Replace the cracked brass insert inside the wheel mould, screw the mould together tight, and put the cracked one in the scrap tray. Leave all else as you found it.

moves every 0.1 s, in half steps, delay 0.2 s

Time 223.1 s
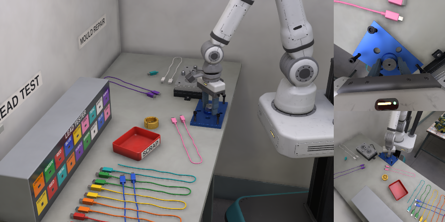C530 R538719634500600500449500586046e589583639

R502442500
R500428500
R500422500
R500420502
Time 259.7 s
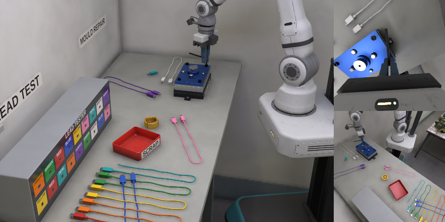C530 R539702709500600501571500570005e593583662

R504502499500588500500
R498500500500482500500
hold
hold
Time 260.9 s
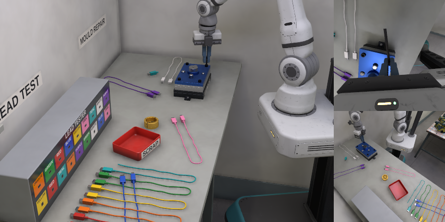C530 R540702709500600500600500504005e594583663

hold
hold
R500498500500486502500
R498498500500472502500
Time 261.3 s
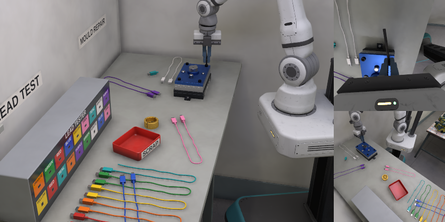C530 R540702709500600500600500493005e594583663

R498498500500476500500
hold
R500494500
R500486500500498500500
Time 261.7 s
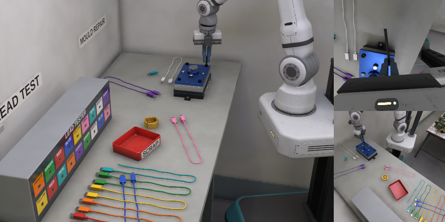C530 R540701709500600500600500506005e594583662

R499472498500492502500
R494466492500482502500
R484472480500450500500
R473486467500418500500
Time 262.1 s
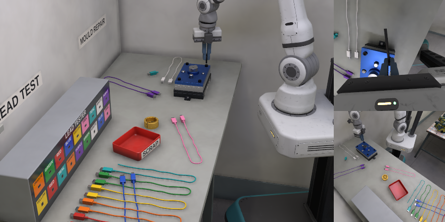C530 R539698709499600500599501510005e595583661

R467494457500398500500
R465496455500390500500
R466496453500386500500
R465498455498386500500
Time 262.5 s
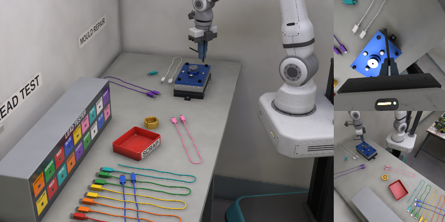C530 R534695702500600500577500564005e596582658

R465498455498386500500
R465498455498388501500
R466498453500388502500
R465498455500386502500
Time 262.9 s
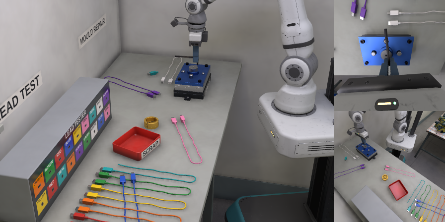C530 R527694692500600500505500600005e594582656

R464498454500386500500
R464496454500386500500
R465496455500386500500
R467498455498388501500
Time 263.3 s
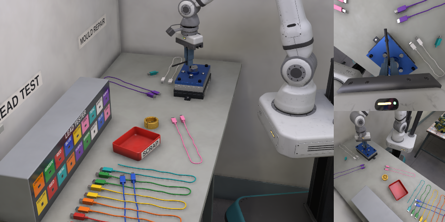C530 R519694682500600500431500572005e591583654

R469502458498398501500
R473506465500412502500
R483514477500442500500
R492522490500474500500
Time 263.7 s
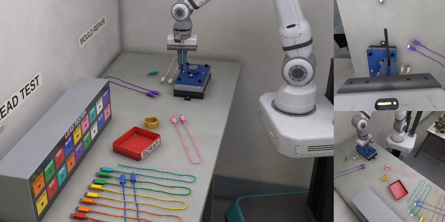C530 R513694673500600500400500504005e587583652

R499518498500492500500
hold
hold
R500500500
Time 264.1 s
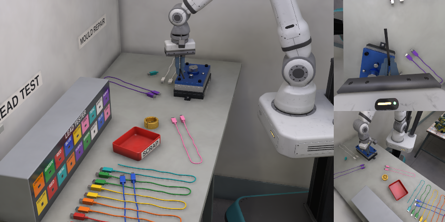C530 R511697671500600500401500485005e584584651

hold
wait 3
R498508508
R497518514500502500500
hold
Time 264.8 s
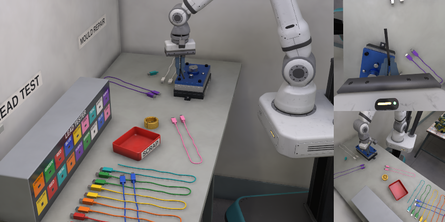C530 R511697671500600500401500485005e584584651

R499506504
hold
hold
hold
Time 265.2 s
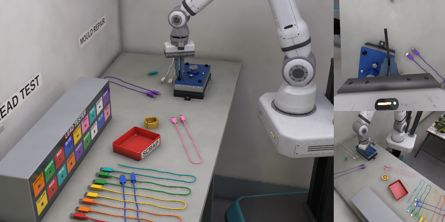C530 R511700673500600500401500486005e582585652

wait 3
R500500500
R500506500
R500512500
R500510500
R500506500
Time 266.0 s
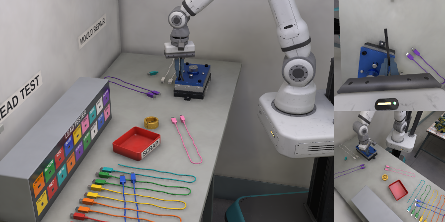C530 R511701673500600500401500486005e582585653

hold
hold
R498502500498518500500
R498502500498538500500
R496502499500562500500
